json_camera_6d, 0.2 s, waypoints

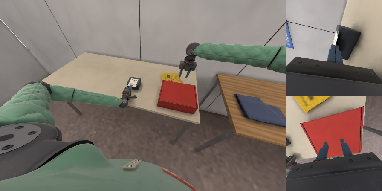R 324 -157 773, 1 66 75, 96 20 -18, 40. L -116 -89 923, 25 -74 63, 0 65 76, 0. Base. Head 17 49. Camera 715, 0 -65 -76
{"right": {"position": [0.324, -0.157, 0.773], "rotation": [0.266, -0.729, 0.631, 0.964, 0.196, -0.180], "gripper": 0.040}, "left": {"position": [-0.116, -0.089, 0.923], "rotation": [0.967, 0.190, -0.167, 0.004, 0.650, 0.760], "gripper": 0.000}, "base": [0.000, 0.000, 0.000], "head": [0.299, 0.849]}

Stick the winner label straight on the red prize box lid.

{"right": {"position": [0.324, -0.157, 0.773], "rotation": [0.266, -0.729, 0.631, 0.964, 0.196, -0.180], "gripper": 0.040}, "left": {"position": [-0.116, -0.095, 0.919], "rotation": [0.968, 0.192, -0.165, -0.034, 0.745, 0.666], "gripper": 0.002}, "base": [0.000, 0.000, -0.001], "head": [0.297, 0.849]}
